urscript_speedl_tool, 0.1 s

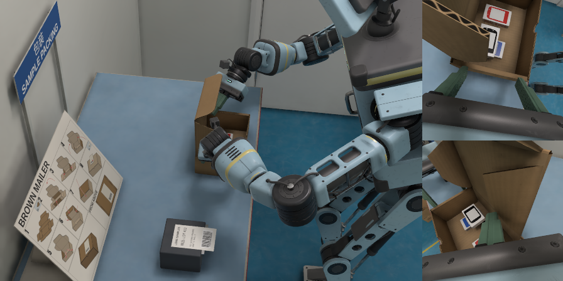R 47 1322 1529, -53 51 -68, -79 -2 61, 0. L 67 1356 1336, 7 85 52, 99 -1 -13, 90. Base. Camera 1435, 2 69 72, 100 -3 0

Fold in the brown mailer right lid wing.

speedl(in_tool([0.010, 0.043, 0.022, 0.00, 0.00, 0.00]), a=5) # right
rq_move(255) # right
speedl(in_tool([0.000, 0.000, 0.000, 0.00, 0.00, 0.00]), a=5) # left
rq_move(46) # left
set_base([0.000, 0.000, 0.00])
